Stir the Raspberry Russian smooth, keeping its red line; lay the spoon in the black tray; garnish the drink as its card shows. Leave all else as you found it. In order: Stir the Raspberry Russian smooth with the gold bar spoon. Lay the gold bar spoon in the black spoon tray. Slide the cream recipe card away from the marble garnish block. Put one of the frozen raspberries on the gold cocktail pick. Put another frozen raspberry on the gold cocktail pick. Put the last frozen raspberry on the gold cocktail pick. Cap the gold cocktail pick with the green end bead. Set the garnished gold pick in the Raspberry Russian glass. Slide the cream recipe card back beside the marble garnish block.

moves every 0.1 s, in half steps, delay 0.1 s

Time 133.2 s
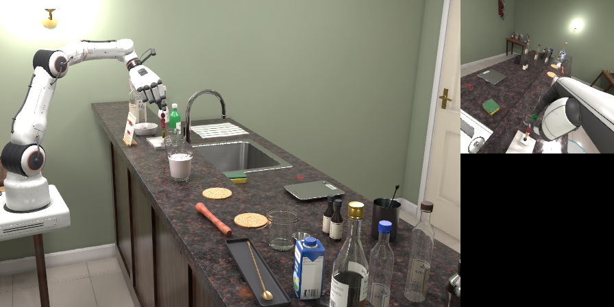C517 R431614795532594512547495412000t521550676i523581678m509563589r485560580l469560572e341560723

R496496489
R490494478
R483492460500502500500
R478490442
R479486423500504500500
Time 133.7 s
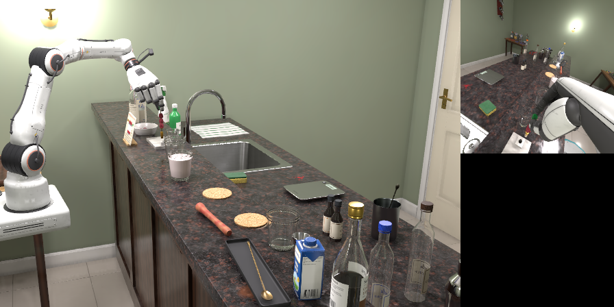C517 R429614789532594512547495412000t521550676i523581678m509563589r485560580l469560572e339558719

R481482409
R485480400498504499500
R491480396497506501500
R497480394497506501500
R501480393497506501500
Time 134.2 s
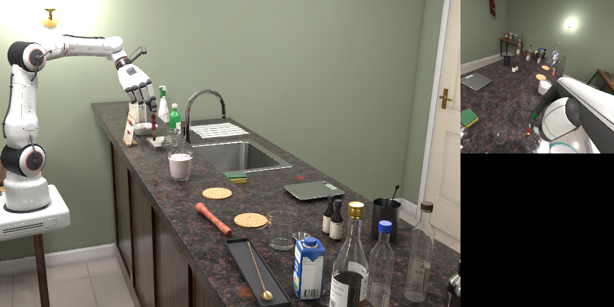C517 R425609764533594511544495410000t521550676i523581678m509563589r485560580l469560572e329552700

R503480394497508501500
R505480395
R507480396498506499500
R509478395498508499500
R511478396
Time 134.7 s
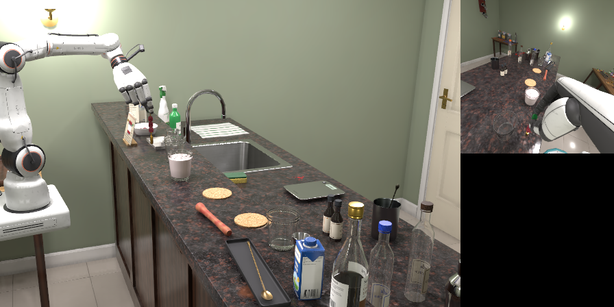C517 R426604732533594510539496408000t521550676i523581678m509563589r485560580l469560572e315551681

R513480396496506500500
R514480395496508500500
R513480396
R515478397496506498500
R516478400496508498500
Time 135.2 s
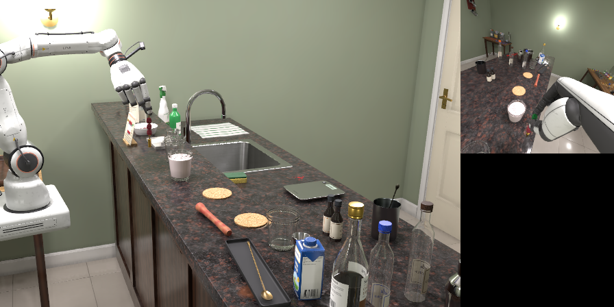C517 R429599707533594508536495407000t521550676i523581678m509563589r485560580l469560572e306552677

R516482409
R516484424496504498500
R516488444496504498500t502510497i501492498m500501500r500501499
R520490465
R522494486
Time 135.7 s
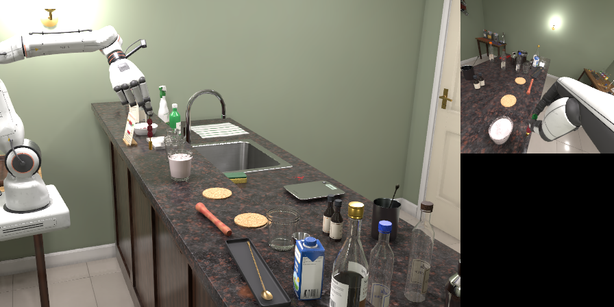C517 R434595687534594506532494406000t521551676i523581678m509564589r486560579l468560572e300553680

R522498501498502499500
R517500505
R511500505
R506498501
hold
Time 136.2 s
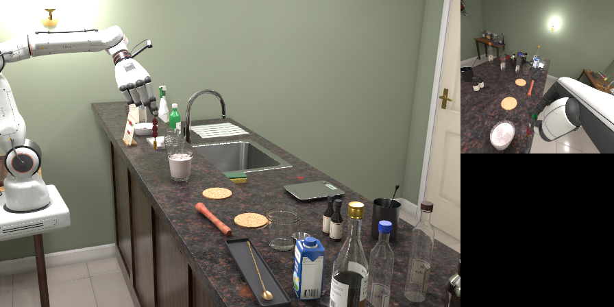C517 R438595687534594505531494405000t521551676i523582678m510564589r486561579l468560572e304552682

hold
hold
hold
hold
R500500500
